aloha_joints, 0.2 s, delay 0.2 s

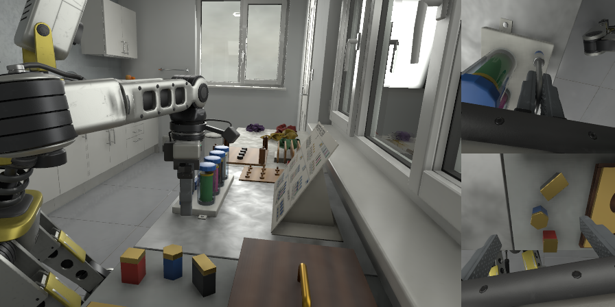R joints 130 81 -122 125 -80 93 -119, 330 -330 181, 0 0 -100, -30 -95 0, 110. L joints 88 17 -90 100 88 -90 -37, 396 5 120, 0 0 -100, -86 51 -1, 8. Torso joints 325. Base. Camera 186 -909 420, 36 90 -24, 93 -37 3
[1.539, 0.295, -1.566, 1.745, 1.536, -1.567, -0.652, 0.07, 2.270, 1.405, -2.127, 2.187, -1.402, 1.620, -2.085, 1.00, 0.325, 0.000, 0.000, 0.000]

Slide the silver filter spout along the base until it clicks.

[1.521, 0.297, -1.546, 1.756, 1.522, -1.584, -0.045, 0.00, 2.270, 1.405, -2.127, 2.187, -1.402, 1.620, -2.085, 1.00, 0.325, 0.000, 0.000, 0.000]
